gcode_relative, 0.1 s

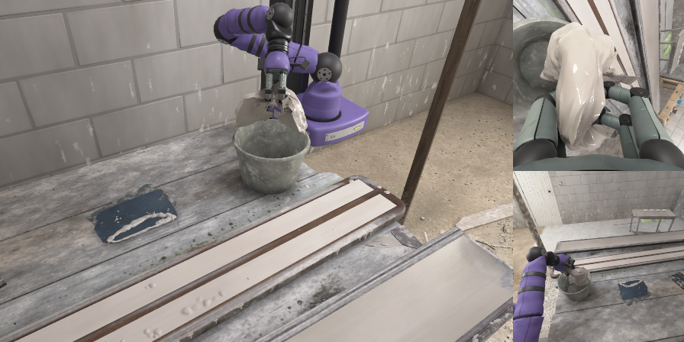R 258 -370 256, 49 -37 -79, 63 -48 61, 0, tips 20 -9 132, 18 -9 116, -18 -19 107, -18 -12 132. Camera 1028 -958 752, -66 46 -59, 55 83 3

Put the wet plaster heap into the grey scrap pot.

G91 G1 X0.2 Y0.6 Z-3.5
